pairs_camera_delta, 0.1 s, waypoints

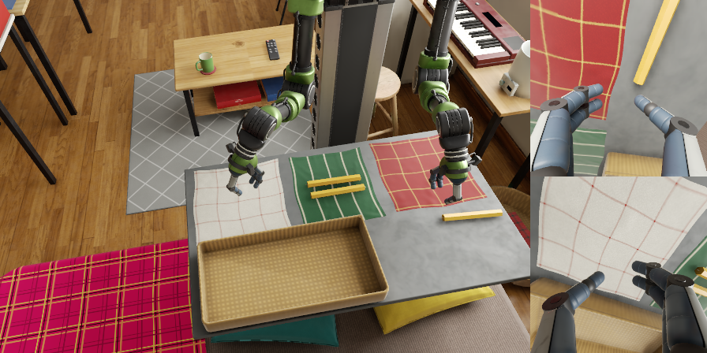R -57 32 1274, 6 63 78, 79 -51 35, 38, tips 0 -28 145, 12 26 147, -12 27 147. L 536 48 1247, 5 62 78, 26 74 -61, 44, tips 0 31 145, 12 -30 147, -12 -30 146. Base. Camera 1115, -5 -63 -78

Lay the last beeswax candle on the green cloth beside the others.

R: position x=+0 y=+0 z=+0 rotation rx=+0.0 ry=-0.1 rz=+0.1 grip=-1 thumb thumb_x=+0 thumb_y=+0 thumb_z=+1 index index_x=+0 index_y=+0 index_z=+0 middle middle_x=+0 middle_y=+0 middle_z=+0 | L: position x=+64 y=+17 z=-17 rotation rx=-0.1 ry=+1.3 rz=+1.5 grip=-1 thumb thumb_x=+0 thumb_y=+0 thumb_z=+0 index index_x=+0 index_y=+0 index_z=-1 middle middle_x=+0 middle_y=+0 middle_z=+0 | base forward=+0 left=+0 turn_left=+0.0
